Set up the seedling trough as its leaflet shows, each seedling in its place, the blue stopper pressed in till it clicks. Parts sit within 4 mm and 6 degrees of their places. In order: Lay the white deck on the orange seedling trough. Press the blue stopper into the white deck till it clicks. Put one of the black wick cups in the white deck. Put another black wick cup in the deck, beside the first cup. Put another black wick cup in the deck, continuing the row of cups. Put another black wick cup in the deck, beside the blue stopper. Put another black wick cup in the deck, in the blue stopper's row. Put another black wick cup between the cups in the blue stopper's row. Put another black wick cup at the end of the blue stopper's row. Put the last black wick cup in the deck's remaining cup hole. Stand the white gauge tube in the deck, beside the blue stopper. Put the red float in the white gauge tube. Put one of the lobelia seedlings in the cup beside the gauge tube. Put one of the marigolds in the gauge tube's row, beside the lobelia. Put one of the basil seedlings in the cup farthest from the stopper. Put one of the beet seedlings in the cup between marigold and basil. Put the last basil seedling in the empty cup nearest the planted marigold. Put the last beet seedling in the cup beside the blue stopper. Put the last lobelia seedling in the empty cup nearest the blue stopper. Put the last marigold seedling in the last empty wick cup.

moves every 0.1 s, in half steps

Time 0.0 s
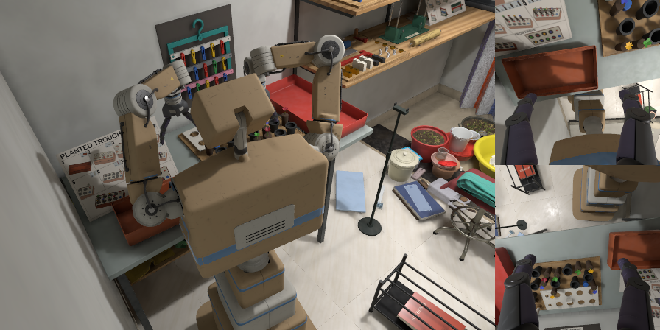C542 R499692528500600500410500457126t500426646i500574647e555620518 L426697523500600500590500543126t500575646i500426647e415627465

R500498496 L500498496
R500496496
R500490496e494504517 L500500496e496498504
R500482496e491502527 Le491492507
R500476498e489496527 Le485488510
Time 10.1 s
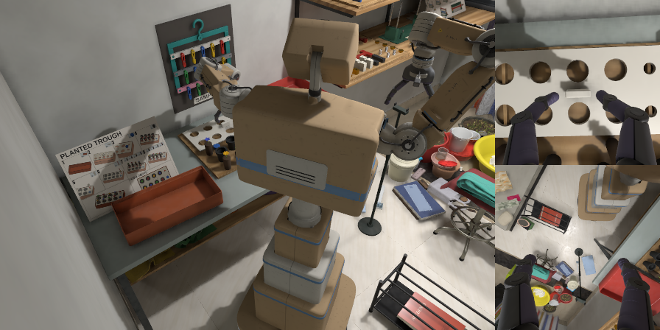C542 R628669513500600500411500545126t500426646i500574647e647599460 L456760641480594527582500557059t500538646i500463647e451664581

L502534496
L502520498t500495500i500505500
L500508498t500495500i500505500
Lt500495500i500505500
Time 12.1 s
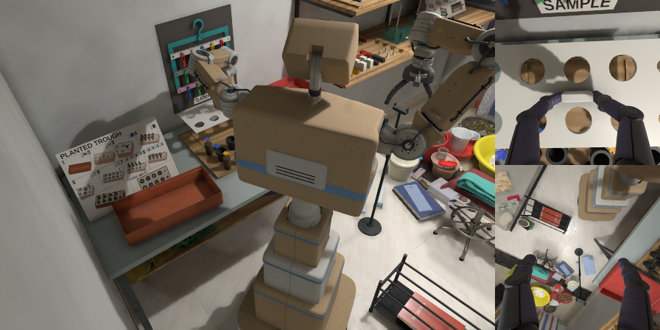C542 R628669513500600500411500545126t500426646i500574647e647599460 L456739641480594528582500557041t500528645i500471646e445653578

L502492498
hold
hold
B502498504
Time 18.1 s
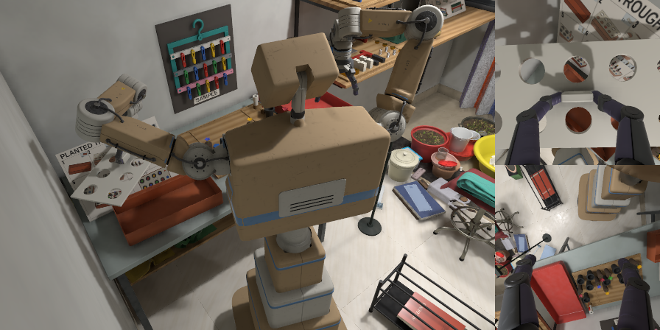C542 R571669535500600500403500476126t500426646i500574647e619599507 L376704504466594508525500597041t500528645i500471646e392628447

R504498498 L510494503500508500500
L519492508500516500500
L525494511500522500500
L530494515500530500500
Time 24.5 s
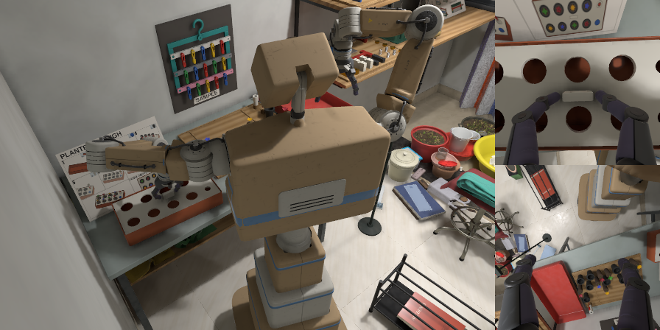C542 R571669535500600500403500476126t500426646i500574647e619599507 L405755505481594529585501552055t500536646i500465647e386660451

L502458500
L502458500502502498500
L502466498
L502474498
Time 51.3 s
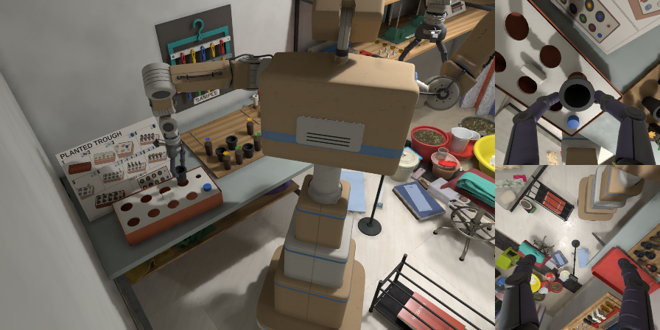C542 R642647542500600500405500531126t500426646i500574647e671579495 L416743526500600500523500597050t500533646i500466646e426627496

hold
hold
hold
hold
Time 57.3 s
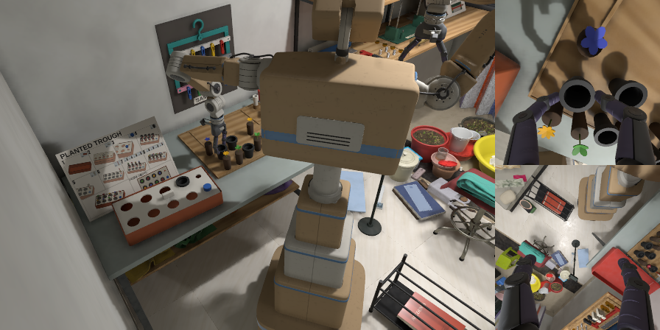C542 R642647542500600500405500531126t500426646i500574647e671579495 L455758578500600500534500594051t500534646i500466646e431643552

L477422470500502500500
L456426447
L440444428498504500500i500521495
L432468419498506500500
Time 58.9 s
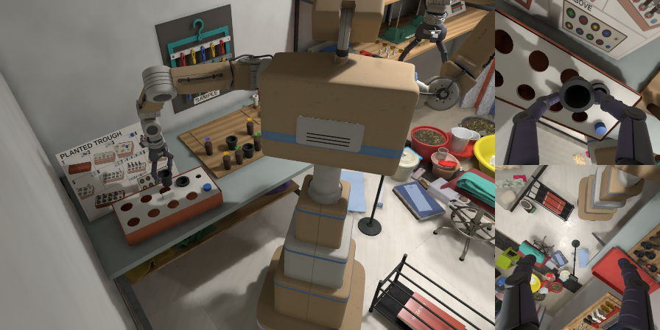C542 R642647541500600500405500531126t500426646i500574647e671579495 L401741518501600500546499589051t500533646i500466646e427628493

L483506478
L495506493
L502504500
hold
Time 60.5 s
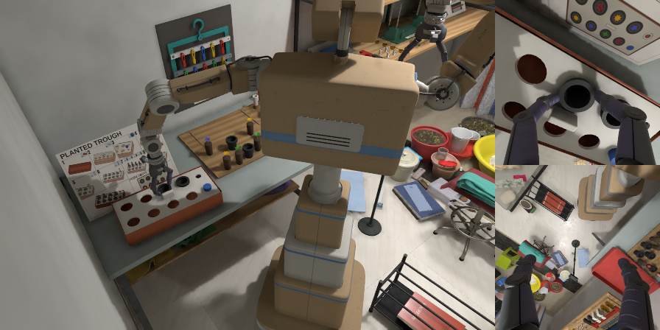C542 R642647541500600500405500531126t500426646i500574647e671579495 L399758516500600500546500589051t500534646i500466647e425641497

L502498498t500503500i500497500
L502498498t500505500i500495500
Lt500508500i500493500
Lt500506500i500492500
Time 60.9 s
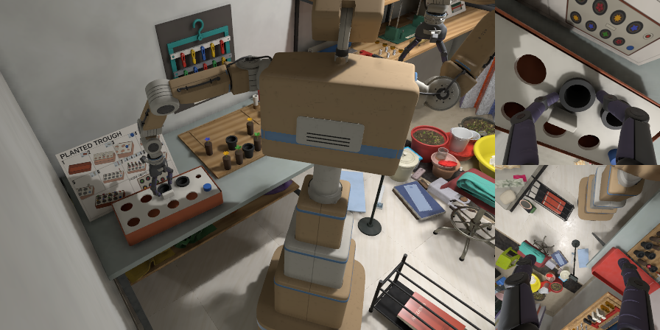C542 R642647542500600500405500531126t500426646i500574647e671579495 L399758516500600500546500589061t500539646i500462646e425641497

Lt500503500i500493500
L502494498
L502486500
L504474502500502500500i500501500
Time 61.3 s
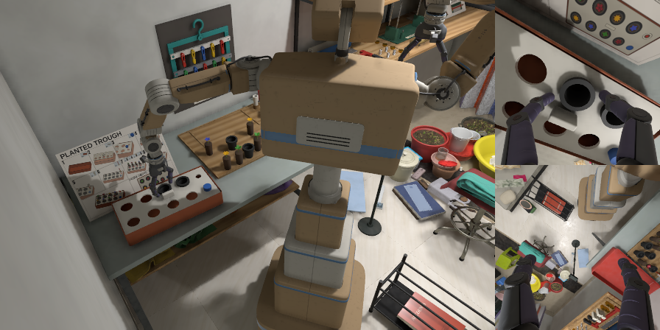C542 R642647542500600500405500531126t500426646i500574647e671579495 L399757516500600500546500589070t500542646i500455646e425640497

L518460514500504500500i500503500e501470490
L536454530502508502500t500502500i500501500
L556468548502514504500
L572484564502518504500
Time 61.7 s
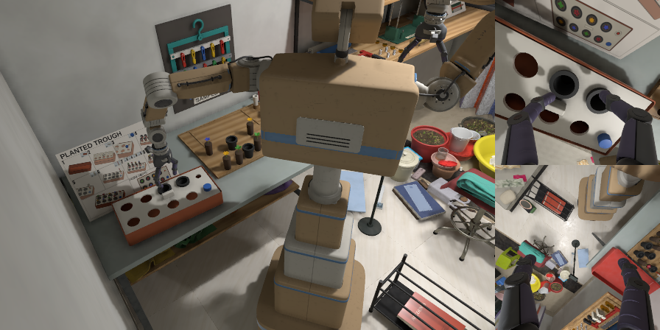C542 R642647541500600500405500531126t500426646i500574647e670580495 L404750520498600501550500587070t500543646i500457646e426634495

L581494573502520504500e493502523
L579494574504520504500e491512529
L579494572504520504500e490510539
L581494571504518504500e490514549
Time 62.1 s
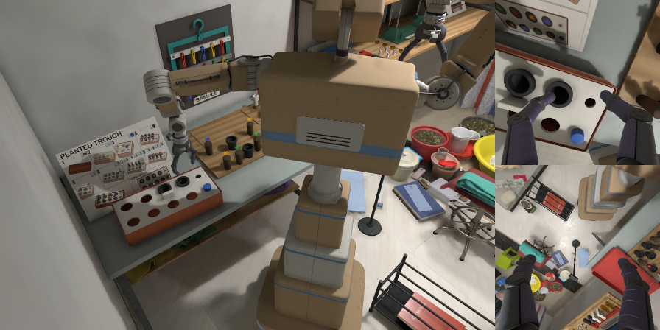C542 R642647542500600500405500531126t500426646i500574647e671579495 L422749538495600504563500577071t500544646i500456646e424634502

L581494573504518504500e489516564
L579494572504520504500e490518570
L578492570504520504500e496510589
L579492572504520504500e501500613
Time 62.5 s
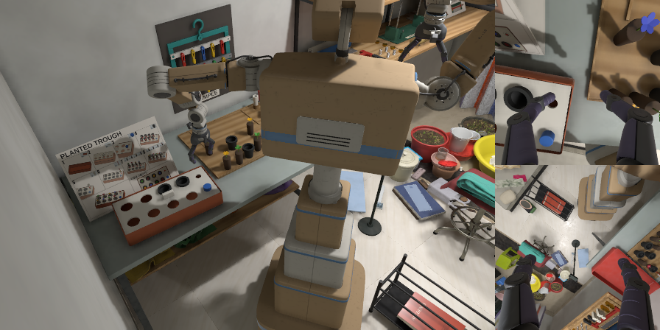C542 R642647542500600500405500531126t500426646i500574647e671579495 L437748552493599507573500569071t500544646i500456646e422638518

L579494572504520504500e512502621
L583496571504520502500e521512614
L582494569504518502500
L581492571504520504500
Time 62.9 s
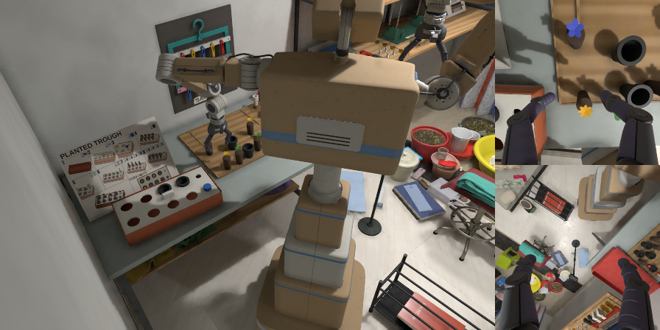C542 R642647542500600500405500531126t500426646i500574647e671579495 L456747570492599512583500556071t500544646i500456646e426640542

L578492570504520504500
L579494572506520503500
L579494572506520503500
L576494570506518503500
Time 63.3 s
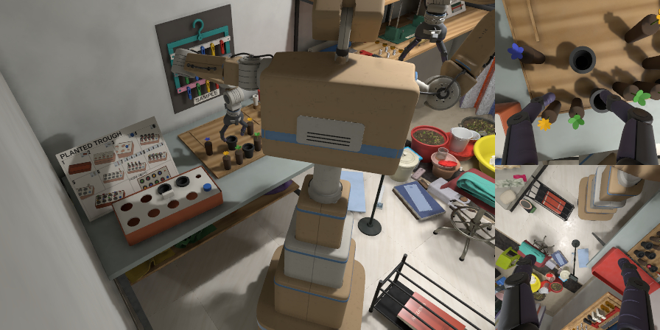C542 R642647542500600500405500531126t500426646i500574647e671579495 L472747586492598517590500543071t500544646i500456646e437644561

L578492570506518501500
L578492570506520501500
L581492571506520501500e573504562
L578492570506520501500e577500556
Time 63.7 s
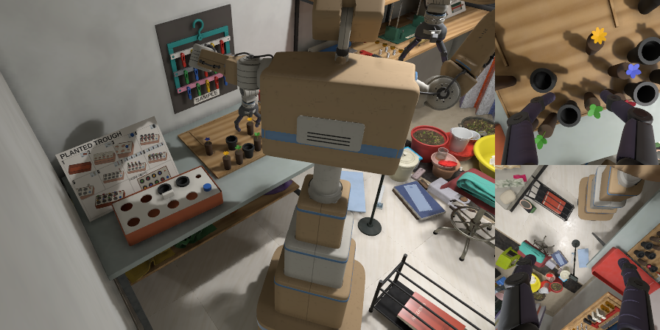C542 R642647542500600500405500531126t500426646i500574647e671579495 L489746602493597522595500530071t500544646i500456646e451646576

L576494570506520501500
L578494570506520501500
L578496570506518501500
L576498568508518501500
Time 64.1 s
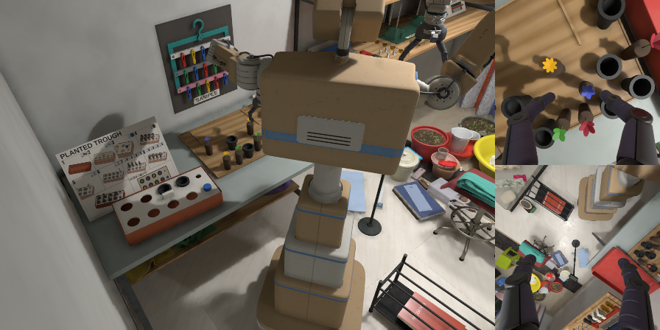C542 R642647542500600500405500531126t500426646i500574647e671579495 L503745616495597525598500518071t500544646i500456646e467646585

L572504564508518499500
L558510554506516499500
L542518537504512500500
L527522521504506500500
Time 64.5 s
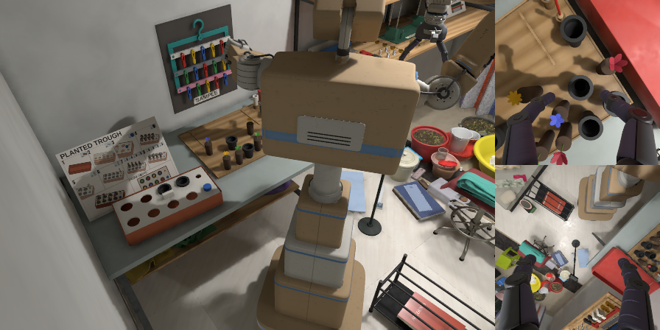C542 R643647542500600500405500531126t500426646i500574647e671579495 L518747629498596529600500506071t500544646i500456646e480649588

L509518507504502500500
L500512502
hold
hold
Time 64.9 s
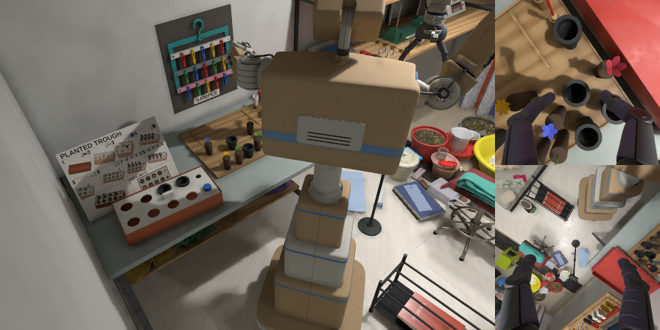C542 R642647542500600500405500531126t500426646i500574647e671579494 L520751631499595531600500504071t500544646i500456646e482652588

hold
hold
hold
L497498494
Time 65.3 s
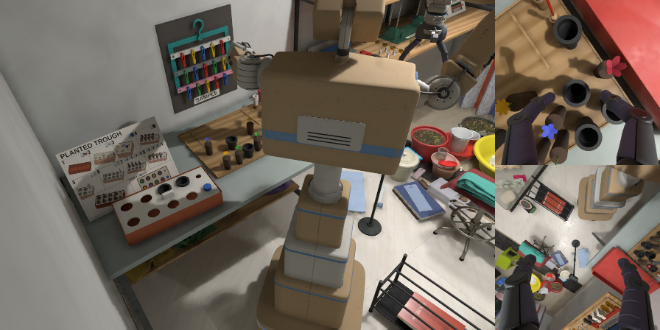C542 R643647542500600500405500531126t500426646i500574647e671579494 L520751631499595531600500504071t500544646i500456646e482652588

hold
L498496496
hold
hold
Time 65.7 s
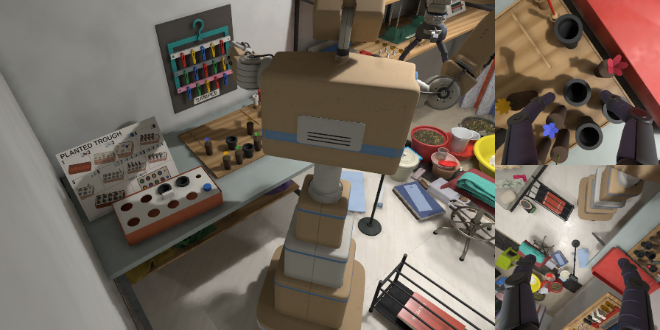C542 R642647542500600500405500531126t500426646i500574647e671579494 L519751631499595531600500504071t500544646i500456646e482651588

L498514498
L498530498
L498536498
L498532498t500495500i500505500
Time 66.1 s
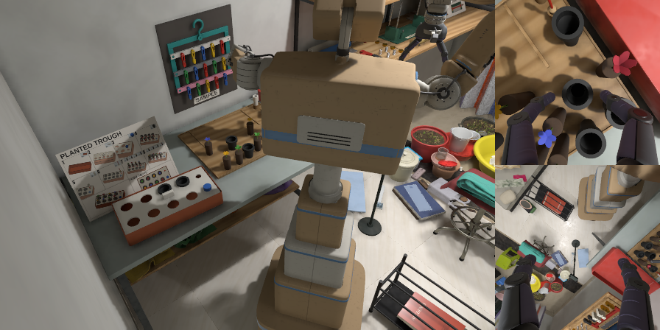C542 R642647542500600500405500531126t500426646i500574647e671579494 L519757631499595530600500504071t500544646i500456646e483655588

L498526498
L500516496t500495500i500505500
L500506496t500495500i500505500
Lt500495500i500505500
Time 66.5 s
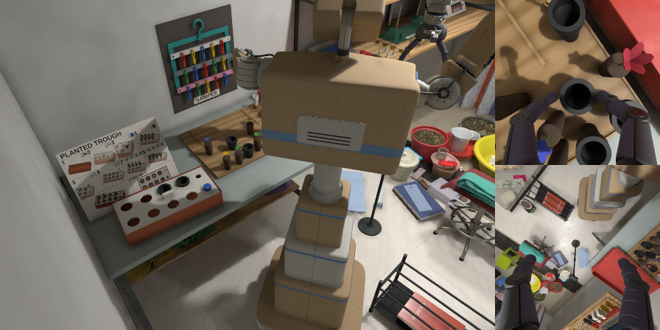C542 R642647542500600500405500531126t500426646i500574647e671579494 L519761631499595531600500504060t500538646i500462646e485658587

Lt500495500i500505500
Lt500495500i500505500
L500494498t500498500i500503500
L500488498t500493498i500511498
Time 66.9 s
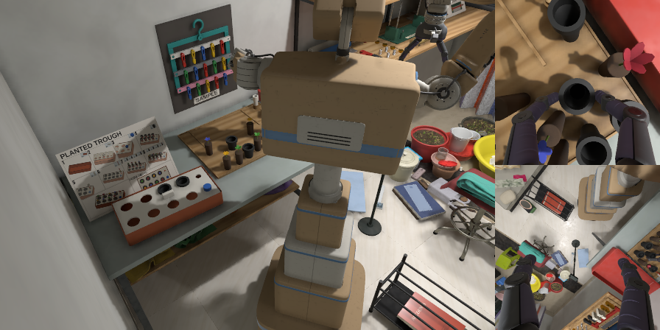C542 R643647542500600500405500531126t500426646i500574647e671579494 L519761631499595531600500504054t500535646i500464647e484658587

L500474498t500489497i500519496
L500450498t500487497i500521495
L500426498t500486497i500521495
L493404493500498500500i500521495
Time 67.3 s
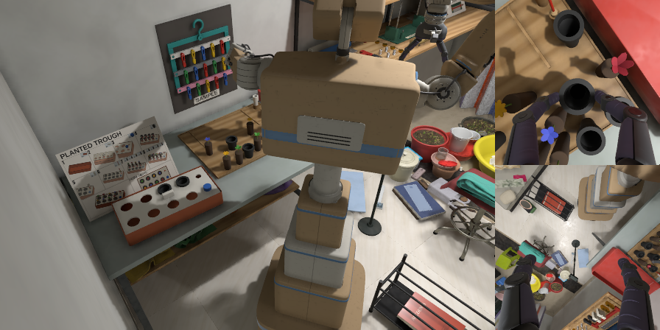C542 R642647542500600500405500531126t500426646i500574647e671579494 L519752631499595531600500504051t500534646i500466646e481652588

L484400484498492500500
L464414466498480500500
L446436448498468502500
L432460437498462502500e452476487
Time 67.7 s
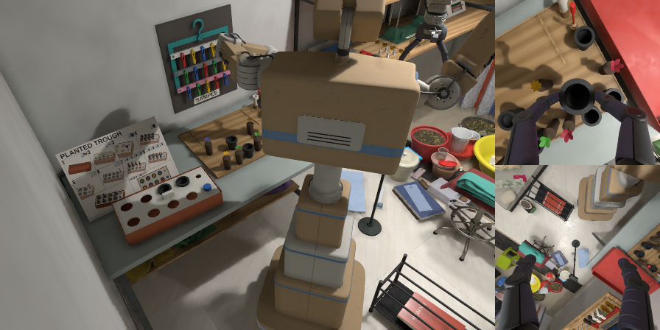C542 R643647542500600500405500531126t500426646i500574647e671579495 L512734625495595531599500517051t500533646i500466646e471642587

L430480435498462502500e456488485
L430492433498462502500e460492484
L430498433498460500500e466486484
L428504434500460500500e464488482
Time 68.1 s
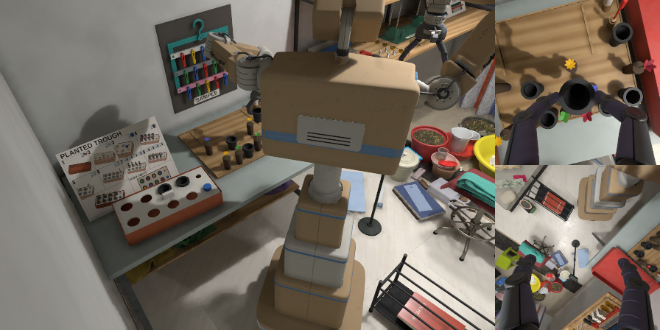C542 R642647542500600500405500531126t500426646i500574647e671579495 L497732611487595528590499543051t500533646i500466646e461639583

L428504432498460502500e464494482
L430502433498460502500e472492481
L430502433498460502500e465492480
L430504433498460500500e462498470
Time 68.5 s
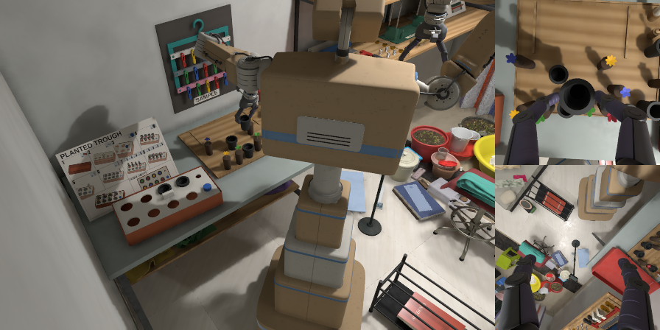C542 R642647542500600500405500531126t500426646i500574647e671579495 L484733599480595524576499565051t500533646i500466646e453637578

L430504433498462500500
L430502433500462502500
L432502433500462502500
L430502435498462500500
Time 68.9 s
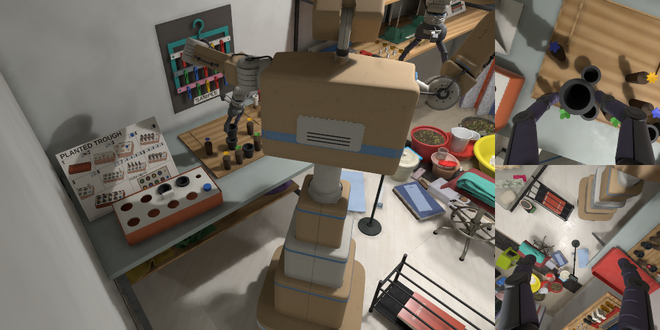C542 R642647542500600500405500531126t500426646i500574647e671579495 L469734585474595518555500583051t500533646i500466646e442638569

L430502435498460500500
L432502435500460502500
L432502435500462502500
L430502433500462500500
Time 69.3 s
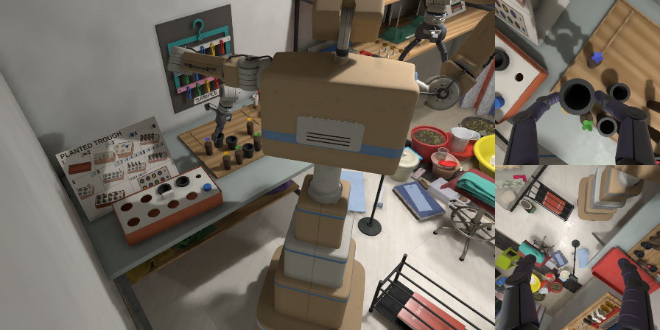C542 R642647542500600500405500531126t500426646i500574647e671579495 L452735570470595508525500597051t500533646i500466646e431639554

L430502433500462500500
L430502433500462502500e468492415
L432502437500462502500e475482422
L431500437500462502500
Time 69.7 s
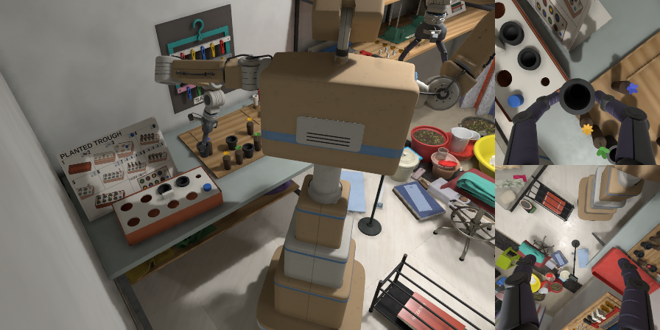C542 R642647542500600500405500531126t500426646i500574647e671579495 L437737556469595499497500600051t500533646i500466646e424638534

L431500437500462500500
L430502435500462500500
L432502433500462500500e499486422
L432502435500462500500e502490429
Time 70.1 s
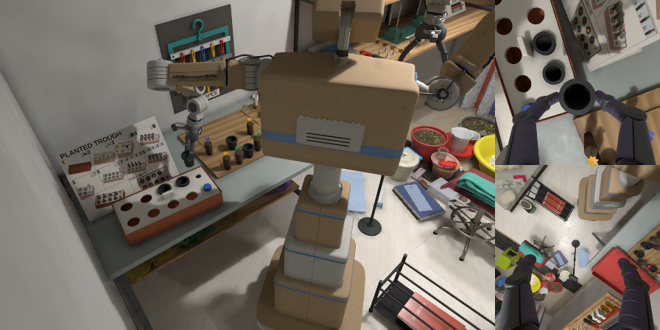C542 R642647542500600500405500531126t500426646i500574647e671579495 L422737542470595490469500595051t500533646i500466646e422634516

L430502435500462500500e505492437
L430502433500462502500
L430502435500462502500
L432500435500462500500
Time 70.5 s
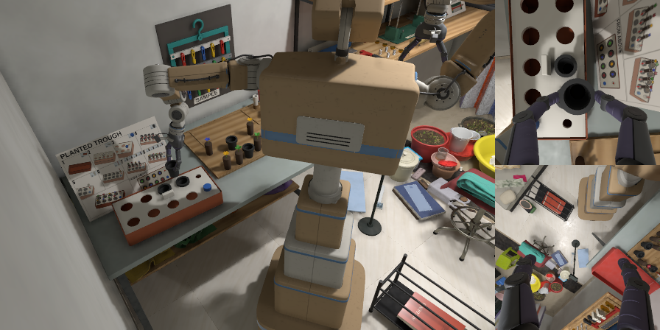C542 R642647542500600500405500531126t500426646i500574647e671579495 L407739529474595482444501583051t500533646i500466646e423632505

L430500435502462500500e506504467
L430502435502462502500e505512473
L432502435500462502500e502520484
L437502441500466502500e500520496
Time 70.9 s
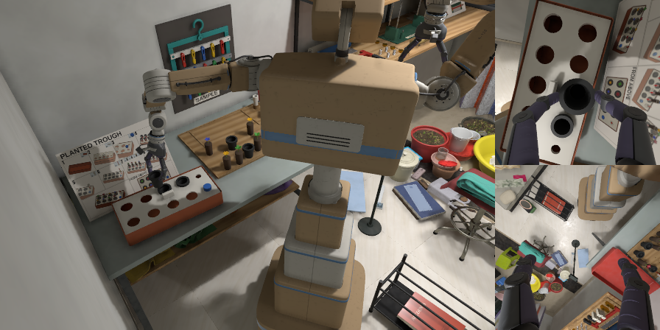C542 R642647541500600500405500531126t500426646i500574647e671579495 L392740515481595476423500563051t500533646i500466646e424634500

L444504446500468502500e499520506
L455504457500476502500e497516510
L471504471500484502500e495518511
L484506484500492502500
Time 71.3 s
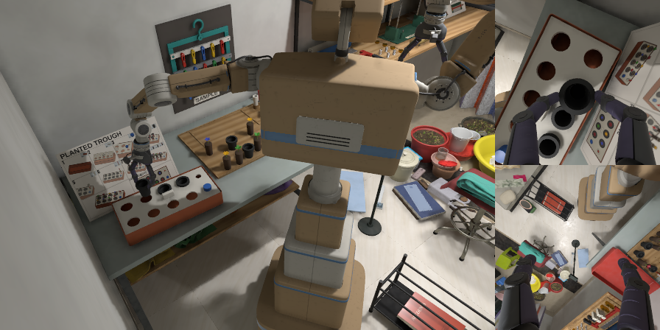C542 R642647542500600500405500531126t500426646i500574647e671579495 L383741506485595473413500549051t500533646i500466646e424637501

L497508494
L502504498500500500500
hold
hold
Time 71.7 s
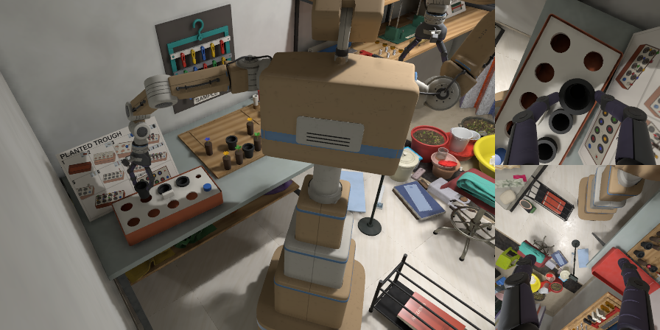C542 R642647542500600500405500531126t500426646i500574647e671579495 L381743505486595473412500547051t500533646i500466646e424639502

hold
hold
L504496500
hold
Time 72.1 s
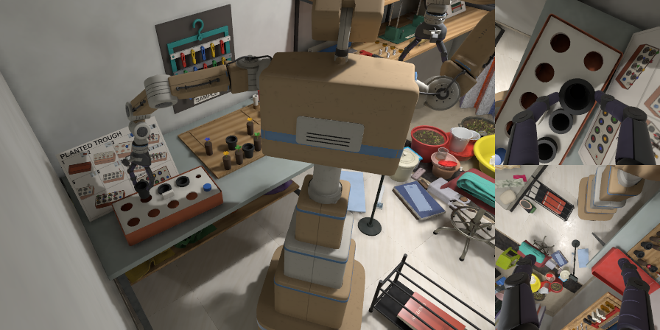C542 R642647542500600500405500531126t500426646i500574647e671579495 L381743505485595473412500547051t500533646i500466646e424639502

hold
hold
L504512498
L504528498
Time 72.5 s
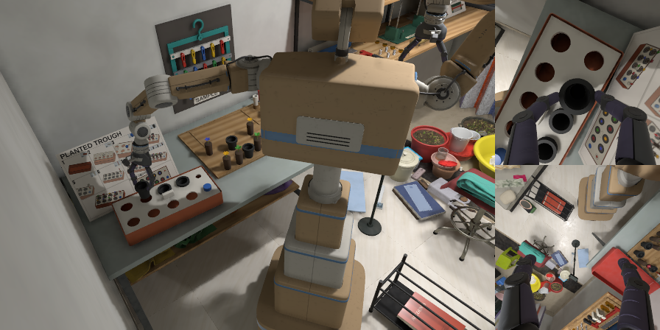C542 R642647542500600500405500531126t500426646i500574647e671579495 L382744505485595473412500547051t500533646i500466646e424640502

L502540498e501540510
L500546500e505552507
L502544500e507554505
L502538500e509548505
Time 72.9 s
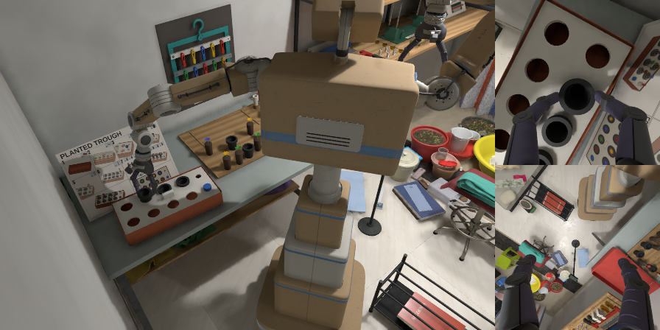C542 R642647542500600500405500531126t500426646i500574647e671579495 L382754505486595473412500547051t500533646i500466646e425649504

L502524498e506534503
L504514498t500490498i500516497e506522499
L504506498t500496499i500505499e504514500
Lt500501500i500499500e502510500
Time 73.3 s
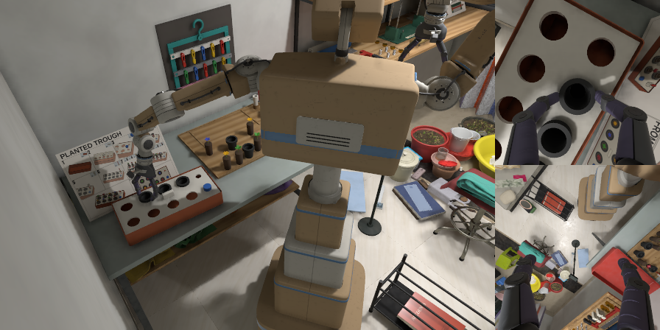C542 R642647541500600500405500531126t500426646i500574647e671579495 L382758505486595472412500547051t500534646i500466646e426655504

Lt500503500i500496500
Lt500504500i500494500
Lt500507500i500492500
Lt500507500i500491500
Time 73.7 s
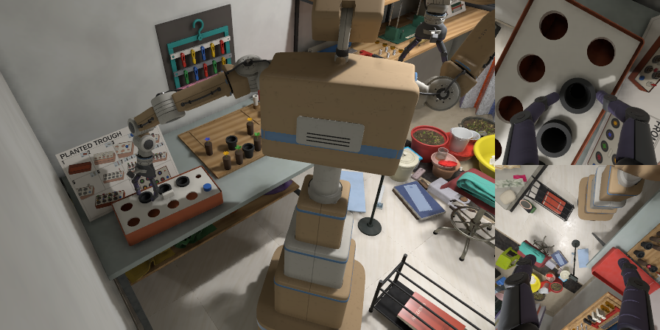C542 R642647542500600500405500531126t500426646i500574647e671579495 L382758505486595472412500547057t500537646i500463646e426655504

Lt500507501i500492501
L502496498i500494501
L502486498i500495501
L506472501i500501501e500490484
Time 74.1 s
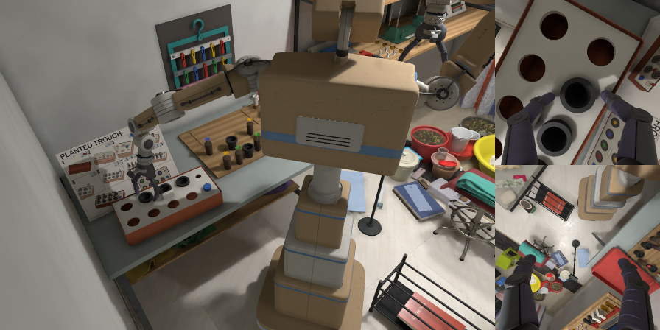C542 R642647542500600500405500531126t500426646i500574647e671579495 L382757505486595473412500547074t500545646i500455647e426654503

L517454510500502500500t500493499i500512499e501478472
L535444520500504500500t500500499i500501500e500468468
L559456538500508500500t500500499e501474476
L577472554500510500500t500502500i500495500e501488490
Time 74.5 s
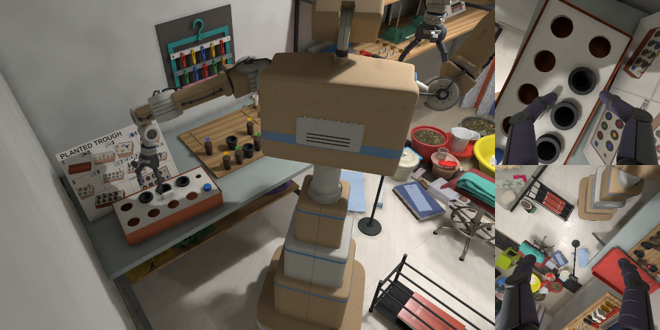C542 R642647541500600500405500531126t500426646i500574647e671579495 L387749509484595473413500549066t500543646i500460647e426649496

L583486561500512500500e495490511
L588494563500512498500e488484534
L590496562500512498500e482472554
L589496560500512498500e480466571
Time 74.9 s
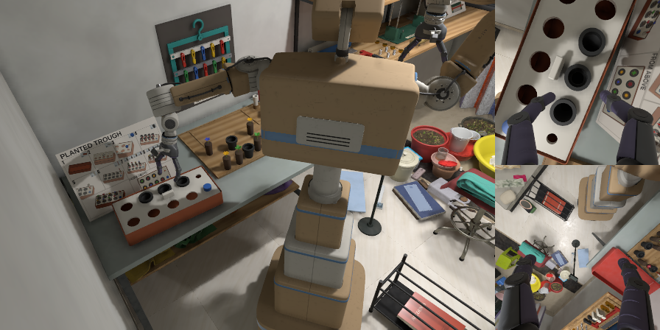C542 R642647542500600500405500531126t500426646i500574647e671579495 L406746524481595475418499557070t500544646i500457647e424645502

L591496560500512498500e484472586
L591496560500510498500e489478596
L587494561500512498500e496478609
L587496559500512498500e507486616
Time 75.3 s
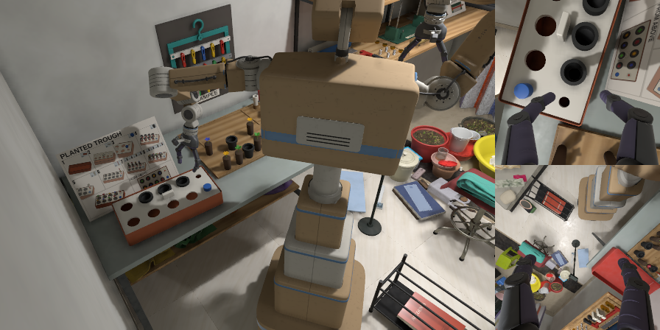C542 R642647542500600500405500531126t500426646i500574647e671579495 L422746536479595476423499563070t500544646i500457647e422640522

L587496559500512498500e517496617
L587496559500512498500e527506612
L589496558500512498500e538514604
L587496559500510498500e543520594
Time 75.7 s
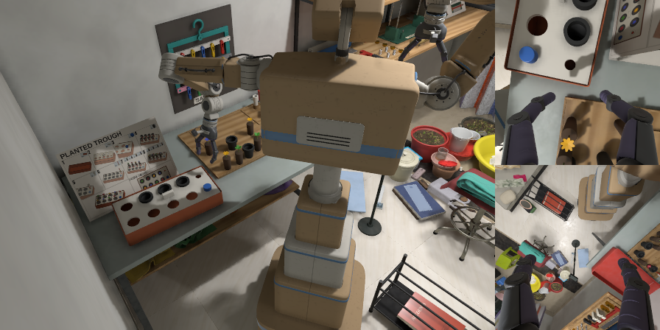C542 R642647542500600500405500531126t500426646i500574647e671579495 L443746551477595479430499571070t500544646i500457647e428641546

L587496561500512498500e553522595
L585496559500512500500e561518592
L585494559500512500500e568514587
L587494561500512500500e574508582
